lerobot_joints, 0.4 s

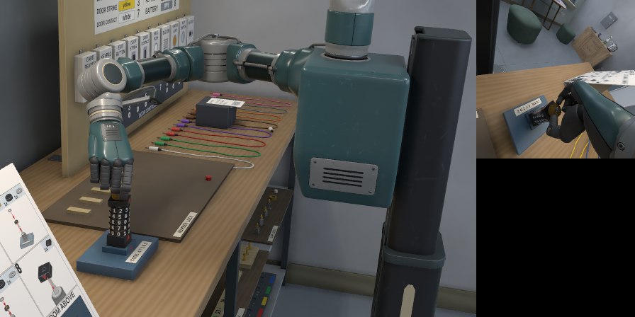R joints 86 36 -90 101 119 -69 -65, 437 17 130, 2 2 -100, -55 84 1, 12, tips 17 28 106, 18 66 107, 7 44 73, -10 41 65, -21 39 59. Torso joints 654. Base. Camera 16 1088 605, 17 -93 -32, -98 -20 6
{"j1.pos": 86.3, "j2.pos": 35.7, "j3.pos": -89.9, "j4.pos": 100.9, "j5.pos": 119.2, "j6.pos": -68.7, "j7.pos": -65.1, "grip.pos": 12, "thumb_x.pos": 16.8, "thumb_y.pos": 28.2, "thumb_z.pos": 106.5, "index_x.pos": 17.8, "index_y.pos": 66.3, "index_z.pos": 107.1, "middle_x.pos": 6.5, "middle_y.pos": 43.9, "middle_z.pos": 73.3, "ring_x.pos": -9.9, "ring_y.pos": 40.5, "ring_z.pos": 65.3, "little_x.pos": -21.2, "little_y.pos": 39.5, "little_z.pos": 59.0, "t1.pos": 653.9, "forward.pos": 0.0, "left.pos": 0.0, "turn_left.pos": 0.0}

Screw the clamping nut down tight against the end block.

{"j1.pos": 92.8, "j2.pos": 44.0, "j3.pos": -98.3, "j4.pos": 116.9, "j5.pos": 96.0, "j6.pos": -46.2, "j7.pos": -12.9, "grip.pos": 0, "thumb_x.pos": 20.7, "thumb_y.pos": 52.5, "thumb_z.pos": 94.4, "index_x.pos": 22.4, "index_y.pos": 44.3, "index_z.pos": 95.0, "middle_x.pos": 6.5, "middle_y.pos": 43.9, "middle_z.pos": 68.0, "ring_x.pos": -9.9, "ring_y.pos": 40.4, "ring_z.pos": 60.2, "little_x.pos": -20.7, "little_y.pos": 39.5, "little_z.pos": 55.9, "t1.pos": 652.4, "forward.pos": -0.1, "left.pos": -0.1, "turn_left.pos": 0.0}
